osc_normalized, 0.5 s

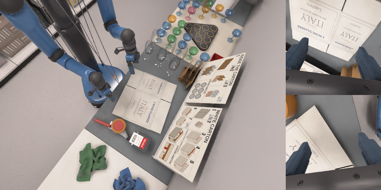R 450 -162 148, 24 -1 -97, -97 4 -24, 94. L 484 78 308, 33 -8 -94, -44 87 -23, 94. Base. Camera 792 -273 1105, -16 29 -94, 74 67 7

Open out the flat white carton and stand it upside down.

[0.000, 0.000, 0.000, 0.000, 0.000, 0.000, -1.00, 0.000, 0.000, 0.000, 0.000, 0.000, 0.000, -1.00, -0.069, -0.239, -0.225]
